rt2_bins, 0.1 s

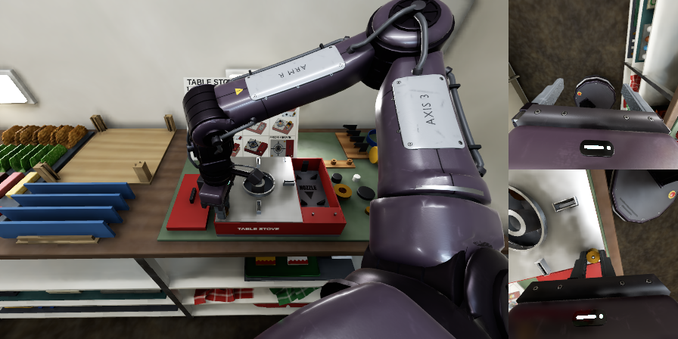R 423 -169 102, 0 0 -100, -68 73 0, 23. L 354 449 162, 0 0 -100, 71 -71 0, 110. Base. Head -36 43. Camera 121 -47 539, 59 -43 -68, -59 -81 0

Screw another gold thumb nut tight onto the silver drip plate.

0 128 128 129 128 128 113 255 128 128 128 128 128 128 0 128 128 128 128 128
